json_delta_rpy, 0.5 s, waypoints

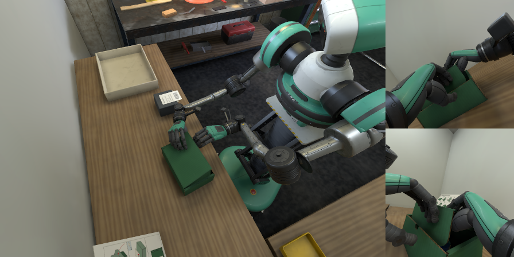R 538 -68 114, 11 91 -41, 45 32 83, 7, tips 17 35 124, 23 57 126, 4 58 124, -12 57 121, -27 54 109. L 465 -82 94, 74 3 -67, -67 -2 -74, 30, tips 15 -24 125, 21 -72 125, 4 -66 125, -12 -69 121, -27 -72 110. Base. Camera 681 317 867, -24 -51 -83, -92 38 3

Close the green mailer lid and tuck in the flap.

{"right": {"position": {"x": -5.0, "y": -0.8, "z": -10.2}, "rotation": {"roll": -1.6, "pitch": -2.9, "yaw": 1.0}, "grip": 0.00, "thumb": {"thumb_x": 5.3, "thumb_y": 26.1, "thumb_z": -11.5}, "index": {"index_x": -3.6, "index_y": -21.3, "index_z": -9.7}, "middle": {"middle_x": 0.3, "middle_y": -2.0, "middle_z": -1.0}, "ring": {"ring_x": 0.3, "ring_y": -0.8, "ring_z": 0.1}, "little": {"little_x": 0.0, "little_y": 0.2, "little_z": 0.0}}, "left": {"position": {"x": -1.1, "y": 2.7, "z": 26.2}, "rotation": {"roll": 0.1, "pitch": 0.4, "yaw": 0.2}, "grip": 0.35, "thumb": {"thumb_x": -0.2, "thumb_y": 0.4, "thumb_z": -0.4}, "index": {"index_x": 0.0, "index_y": 1.5, "index_z": 0.2}, "middle": {"middle_x": 0.1, "middle_y": -9.0, "middle_z": 1.7}, "ring": {"ring_x": 0.0, "ring_y": -0.3, "ring_z": -0.4}, "little": {"little_x": -0.1, "little_y": -0.1, "little_z": 0.0}}, "base": {"forward": -0.1, "left": 0.1, "turn_left": 0.0}}
